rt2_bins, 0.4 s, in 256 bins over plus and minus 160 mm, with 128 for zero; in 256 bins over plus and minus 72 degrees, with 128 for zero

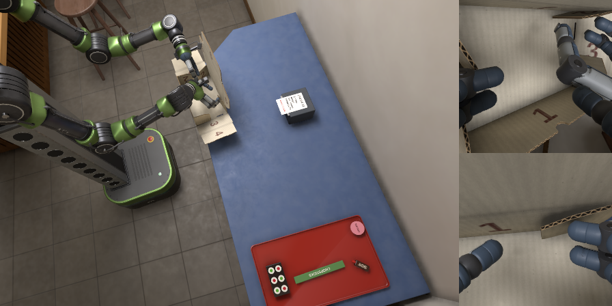R 636 -127 62, 64 2 -77, 4 -100 0, 53, tips 0 -35 135, 12 33 136, -12 35 136. L 587 -29 94, 12 -63 -76, -7 -77 63, 59, tips 0 39 137, 12 -33 138, -12 -40 140. Base. Camera 569 -819 1137, 3 35 -93, 94 -33 -9

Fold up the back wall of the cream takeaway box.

0 100 84 167 129 129 129 102 128 118 137 128 137 135 128 135 136 128 128 128 128 128 128 102 128 128 128 128 126 127 128 128 128 128 128 128
